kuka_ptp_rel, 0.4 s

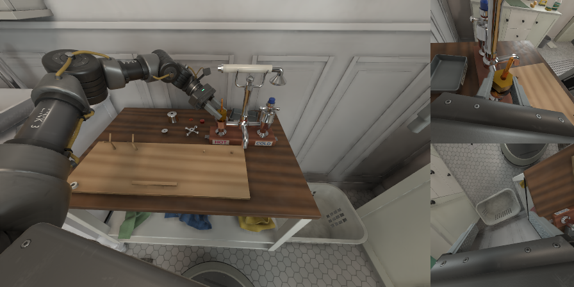R joints -27 147 43 96 -84 48 134, 473 -360 271, 0 0 -100, 0 100 0, 110. L joints 105 33 -112 70 -32 63 -120, 624 141 128, -17 -83 -53, -98 21 0, 36. Torso joints 577. Base. Head 16 44. Camera 129 22 456, 69 20 -70, 27 -96 0

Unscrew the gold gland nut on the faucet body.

R: PTP_REL {A1 -0.29, A2 -0.01, A3 -0.24, A4 -0.39, A5 0.09, A6 -0.06, A7 -0.38}
L: PTP_REL {A1 -6.39, A2 12.37, A3 15.32, A4 26.21, A5 -0.82, A6 -42.17, A7 24.10}
L: GRIP(20.5)
SET_base({forward -0.1, left 0.0, turn_left 0.05})
